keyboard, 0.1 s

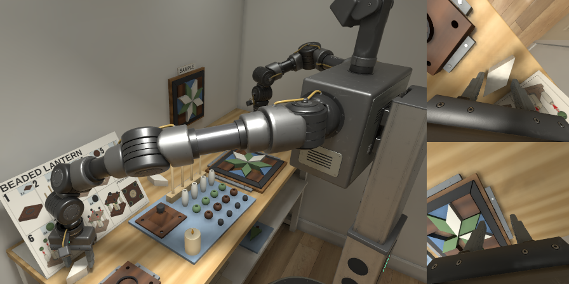R 235 672 1357, 0 100 0, 69 0 72, 50. L -368 740 627, 1 100 0, -100 1 1, 55. Base. Camera 779, 1 47 88, 100 -3 0

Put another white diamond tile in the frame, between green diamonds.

L> f1 w1
